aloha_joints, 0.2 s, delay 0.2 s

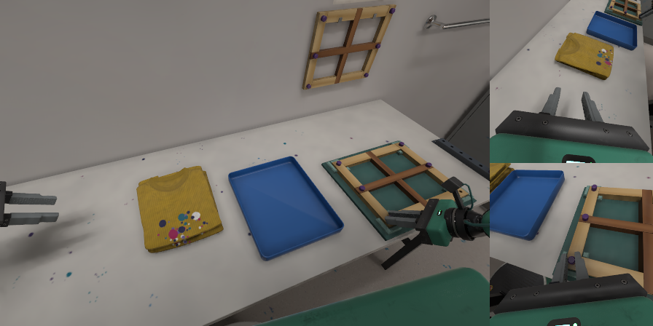R joints 86 121 -116 130 -76 27 -44, 337 -471 41, 60 38 -71, 53 -85 0, 14. L joints 34 88 -42 117 122 -51 126, 488 346 142, 27 -68 -68, -93 -37 1, 43. Torso joints 578. Base. Camera 130 -17 570, 67 -15 -72, -22 -97 0
[0.602, 1.530, -0.731, 2.047, 2.130, -0.888, 2.194, 0.39, 1.508, 2.115, -2.030, 2.267, -1.324, 0.471, -0.773, 0.13, 0.578, 0.000, 0.000, 0.000]

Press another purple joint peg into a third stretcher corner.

[0.602, 1.530, -0.731, 2.047, 2.130, -0.888, 2.194, 0.39, 1.506, 2.115, -2.028, 2.266, -1.324, 0.472, -0.771, 0.23, 0.579, 0.000, 0.000, 0.000]
